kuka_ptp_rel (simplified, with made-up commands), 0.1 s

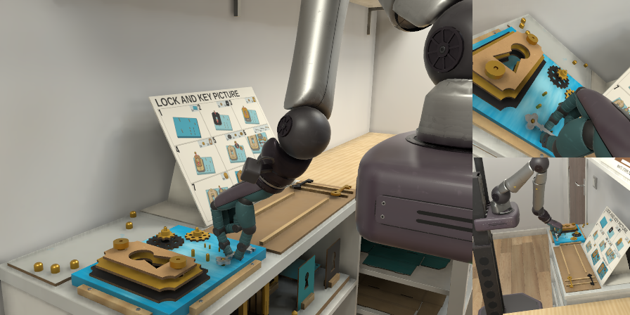R joints 34 55 28 139 13 -47 -36, 391 -1 34, 0 -1 -100, 100 -1 0, 0, tips 16 36 124, 16 56 125, 7 45 63, -10 43 56, -22 42 51. Torso joints 791. Base. Camera 7 582 346, 53 -82 -22, -84 -55 0

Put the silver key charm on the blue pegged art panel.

GRIP(3.7)
SET_index({index_x -0.7, index_y 1.9, index_z 0.4})
